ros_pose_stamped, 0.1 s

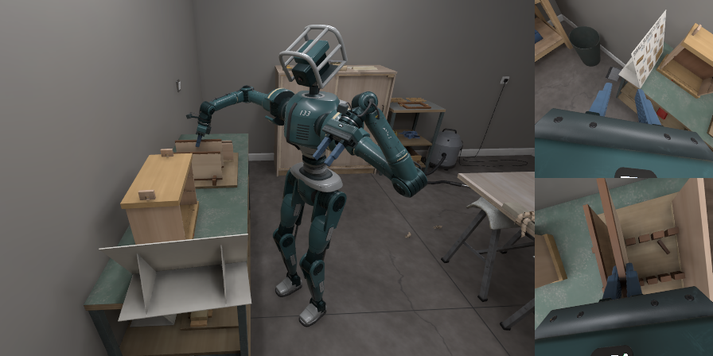R 408 -484 220, 30 -16 -94, -48 -88 0, 10. L 327 395 463, 72 0 -70, -1 -100 -1, 42. Base. Camera 901 969 840, -48 -73 -49, -84 55 0
right_pose: {position: {x: 0.4077, y: -0.4836, z: 0.2199}, orientation: {x: 0.953, y: -0.246, z: 0.169, w: 0.041}}
right_gripper: {position: 0.0099}
left_pose: {position: {x: 0.3273, y: 0.3950, z: 0.4632}, orientation: {x: -0.922, y: 0.007, z: -0.388, w: 0.002}}
left_gripper: {position: 0.0420}
base: {forward: 0.0000, left: 0.0000, turn_left: 0.000}

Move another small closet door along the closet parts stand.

right_pose: {position: {x: 0.4071, y: -0.4832, z: 0.2179}, orientation: {x: 0.953, y: -0.246, z: 0.170, w: 0.043}}
right_gripper: {position: 0.0000}
left_pose: {position: {x: 0.3272, y: 0.3952, z: 0.4631}, orientation: {x: -0.922, y: 0.007, z: -0.388, w: 0.002}}
